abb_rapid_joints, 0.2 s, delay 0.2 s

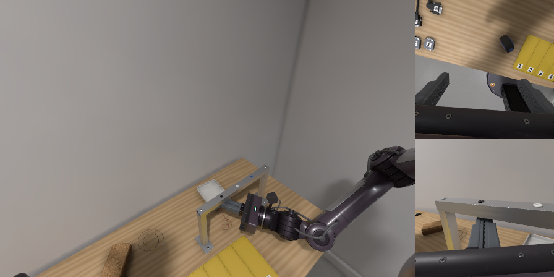R joints 18 47 -82 100 57 1 42, 498 -117 152, 93 36 6, 36 -93 0, 0. L joints -23 129 27 115 -71 31 138, 423 320 344, 0 0 -100, 0 -100 0, 110. Torso joints 811. Base. Camera 245 194 671, 59 -60 -55, -73 -68 -4
T_ROB_R: MoveAbsJ [18.0,47.1,-82.4,99.6,57.0,1.0,41.8], vmax, fine, tool0;
T_ROB_R: g_MoveTo 0.5;
T_ROB_L: MoveAbsJ [-23.4,129.4,27.1,115.2,-71.2,31.0,137.9], vmax, fine, tool0;
T_ROB_L: g_MoveTo 110.0;
Set_torso [811.3];
Set_base [0.0,0.0,0.0];

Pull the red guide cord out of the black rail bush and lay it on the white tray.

T_ROB_R: MoveAbsJ [22.4,52.5,-83.7,98.4,47.8,9.7,48.5], vmax, fine, tool0;
T_ROB_R: g_MoveTo 0.0;
T_ROB_L: MoveAbsJ [-23.4,129.4,27.1,115.2,-71.2,30.9,137.8], vmax, fine, tool0;
